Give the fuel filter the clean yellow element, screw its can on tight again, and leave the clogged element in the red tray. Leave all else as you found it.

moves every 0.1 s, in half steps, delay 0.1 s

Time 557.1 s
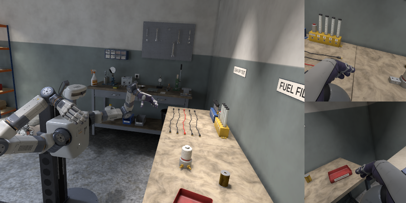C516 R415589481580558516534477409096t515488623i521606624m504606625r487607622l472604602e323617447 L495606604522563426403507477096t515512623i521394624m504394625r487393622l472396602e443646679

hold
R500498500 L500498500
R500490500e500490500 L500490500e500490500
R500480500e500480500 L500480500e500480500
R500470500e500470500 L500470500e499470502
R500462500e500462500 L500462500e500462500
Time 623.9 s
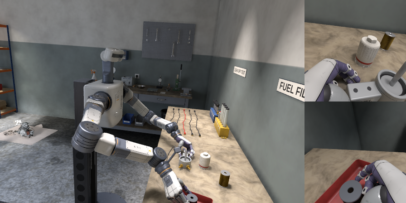C516 R543647418574567494492500400044t515506625i514587625m506543573r490541564l478540558e435588425 L557660525489564424401500515042t515482624i524425626m506425625r490460566l478461560e498640638

R491426511
R516436532500492500500
R547460555500486500500r500500501
R575486572499480497500e561502511
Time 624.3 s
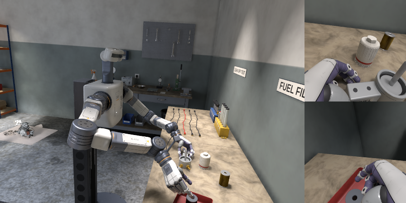C516 R544636422575567497495500400044t515506625i514587625m506543574r490541565l478539559e432586425 L556660525489564424401500515042t515482624i524425626m506425625r490460566l478461560e498640638

R586498577499480497500e577500515
R586506577499480497500
R585504579501480498500
R585504579502478496500
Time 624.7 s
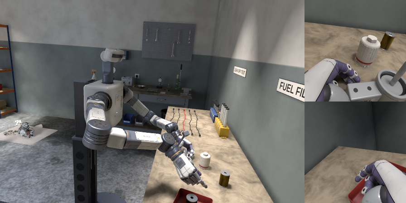C516 R560636437575566506508500400044t515506625i514587625m506543574r490541566l478539559e445587427 L557661525489565424401500515042t515482624i524425626m506425625r490460566l478461560e498640638

R585506579502478496500
R583506578499480497500
R578504574499482497500e571506537
R566504561501484498500e561504535
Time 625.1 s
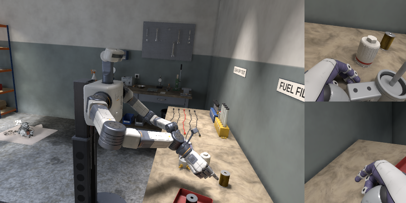C516 R577637454575564518523500403044t515506625i514587625m506543574r490541566l479539559e463590435 L557660525489565424401500515042t515482624i524425626m506425625r490460566l478461560e498640638

R550502545501488498500e545502527
R530502529501492498500e526500516
R519500520501494498500e520504514
R516500514500496500500e514500509
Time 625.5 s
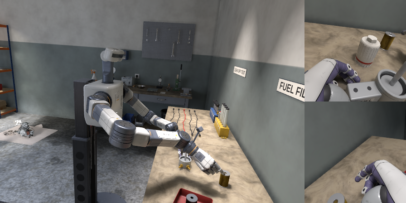C516 R585637461574563523529500404044t515506625i514587625m506543574r490541566l479539559e469590439 L557660525489564424401500515042t515482624i524425626m506425625r490460566l478461560e498640638

R514502513500496500500
R509502509
hold
hold
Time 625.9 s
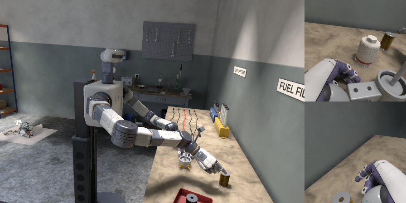C516 R587637463574563524531500405044t515506625i514587625m506543574r490541566l479539559e471590440 L557660525489564424401500515042t515482624i524425626m506425625r490460566l478461560e499641638

hold
R512520503t500504500i501496500
R523540506
R533552511
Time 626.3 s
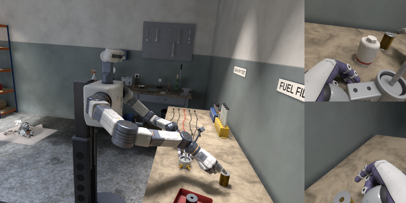C516 R589640463574563524531500405040t515509625i515584625m506543574r490541566l479539559e473592442 L557660525489565424401500515042t515482624i524425626m506425625r490460566l478461560e499641638

R533550509t500503500i500497500
R531544510t500501500i500499500
R527538508t500503500i500495500r500500499e527516528
R521528507t500499500i500501500r500499500
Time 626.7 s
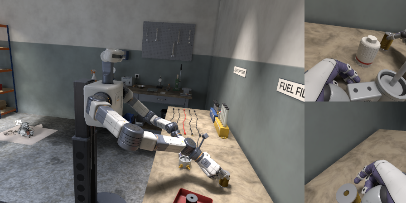C516 R594649465574563524531500405036t515511625i515581626m506543574r490541566l479539559e478597447 L557660525489565424401500515042t515482624i524425626m506425625r490460566l478461560e499640638

R514518504t500499500
R505510503
hold
R500500500
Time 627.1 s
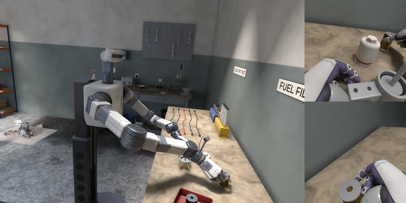C516 R596651466574563524531500405037t515511625i515583625m506543574r490540566l479539559e480598449 L557660525489564424401500515042t515482624i524425626m506425625r490460566l478461560e498640638

Rt500506500i500494500r500501500
Rt500512500i500488500
Ri500488500
Rt500510500i500495500
Rt500501499i500497499
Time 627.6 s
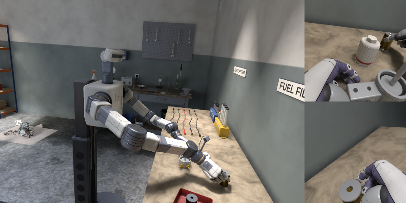C516 R596651466574563524531500405025t515519625i515575626m507543574r490541566l479539559e480598449 L557660525489564424401500515042t515482624i524425626m506425625r490460566l478461560e498640638

Rt501506498i501492498m500500498r500500498l500500499
Rt501510497i502486497m500500497r500500497l501500497
Rt501512498m500500497
Rt501513498i501487498m500500497r500500497
Rm500500497r500500497l500500498
Rm500500497l500500498
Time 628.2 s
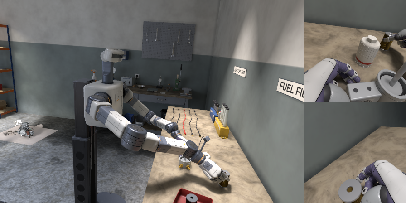C516 R596652466574563524531500405025t515518624i515573625m507543570r490540562l479540556e480598449 L557660525489564424401500515042t515482624i524425626m506425625r490460566l478461560e498640638

Rm500500497r500500497l500500498
Rm500500497l500501498
Rm500500497r500500497l500501498
R500488500500498500500
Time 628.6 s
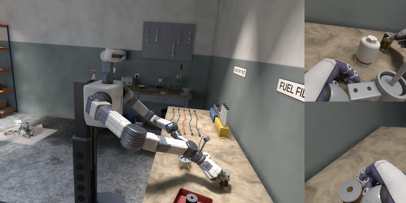C516 R596652466574563524531500405025t515518624i515573625m507543566r491540559l479540554e480598449 L557660525489564424401500515042t515482624i524425626m506425625r490460566l478461560e498640638

R500466500m500501498r499501498l500501498
R500436500501496498500
R497408503500494500500e485456480
R486398511500490500500m500501499r500501499e479444473
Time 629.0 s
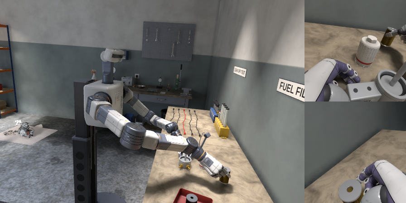C516 R596642466573563526533500406025t515518624i515573625m507544564r490541557l478541551e478593447 L557660525489564424401500515042t515482624i524425626m506425625r490460566l478461560e498640638

R468400527500490500500
R447424544500490500500
R433442559500490500500r500502499
R424466569500490500500e469484477
